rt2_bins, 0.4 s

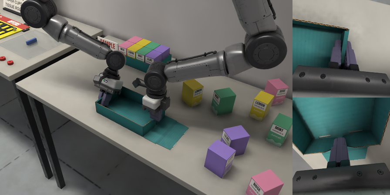R 12 -144 49, 0 0 -100, 100 1 0, 0. L -25 80 29, -53 0 -85, -1 100 0, 7. Base. Camera -612 -553 715, 64 46 -62, 59 -81 1

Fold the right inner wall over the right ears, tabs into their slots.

0 128 126 155 128 128 96 255 128 128 128 128 128 128 235 128 128 128
